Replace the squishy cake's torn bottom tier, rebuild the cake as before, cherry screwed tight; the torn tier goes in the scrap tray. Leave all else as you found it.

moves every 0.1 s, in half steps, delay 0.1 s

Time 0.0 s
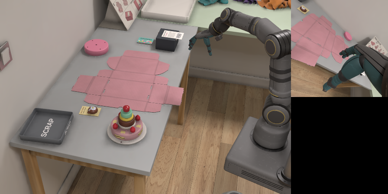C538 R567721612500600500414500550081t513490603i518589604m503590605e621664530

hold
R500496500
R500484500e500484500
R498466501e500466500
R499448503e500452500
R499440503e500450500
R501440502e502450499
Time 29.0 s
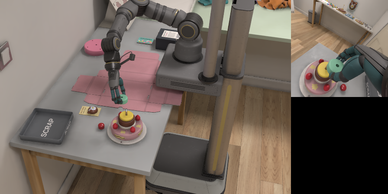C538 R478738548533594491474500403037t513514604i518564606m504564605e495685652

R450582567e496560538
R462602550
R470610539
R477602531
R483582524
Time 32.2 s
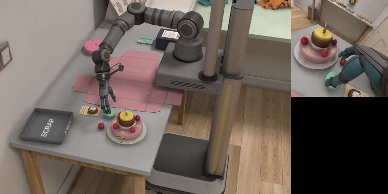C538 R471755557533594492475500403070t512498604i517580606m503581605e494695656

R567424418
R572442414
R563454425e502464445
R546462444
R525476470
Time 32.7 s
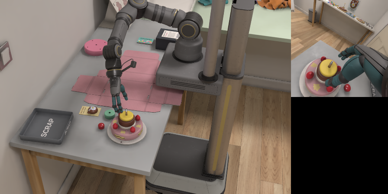C538 R484742540533594492475501403070t512498604i517580606m503581605e494684644

R510486488
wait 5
R499500503
hold
hold
hold
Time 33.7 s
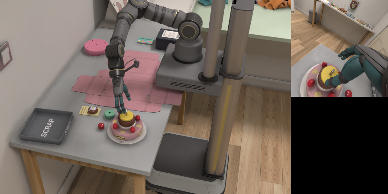C538 R485741538533594492475500403070t512498604i517580606m503581605e494683643

R500524504
R500550504
R502568504
R501566502t500504500i500499500m500497500
R501548502t500506500i500493500m500495500
R499528503i500492500m500495500
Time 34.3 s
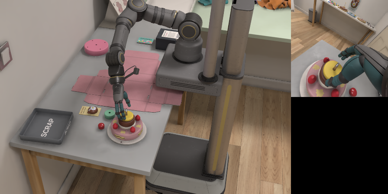C538 R486752539533594492475500403067t512500604i517580606m503579605e493688642

Rt500506500i500497500m500495500
Ri500497500m500495500
Rt500504500i500499500m500499500
Rt500507500i500497500m500498500
hold
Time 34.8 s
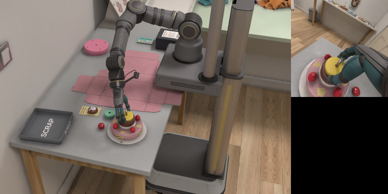C538 R485754539533594492475500403054t512507604i517573606m503574605e492689642

R501496502t501508500i500495500m500496500
R501478502t501508500i500494500m500495500
R501456502e504488507
R500438500
R500430500t500506500m500499500
R497428499i500496500
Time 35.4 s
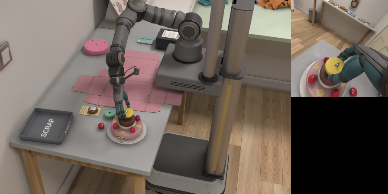C538 R485747539533594492475500403050t513509605i517571606m503571605e493685643

R493434495499502498500t500505500i500497500
R469464473499506498500
R442500450500512500500t500505500i500496500m500498500
R421538438500516500500
R410560439500518500500
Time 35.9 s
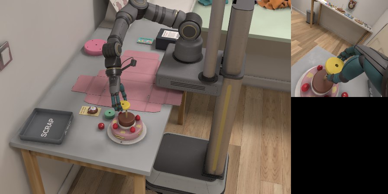C538 R479739533533594490470501405049t513509605i517571606m504571605e493685635

R408576449498520501500
R410588457499520503500
R417598471499520503500e502578437
R425602483499520503500
R442592499501516502500
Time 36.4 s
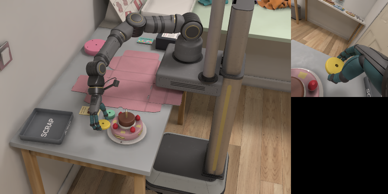C538 R459757522532594486457501410048t512510605i517570606m504570605e493701619

R460574509501512502500
R479544512501508502500
R493520508
hold
hold
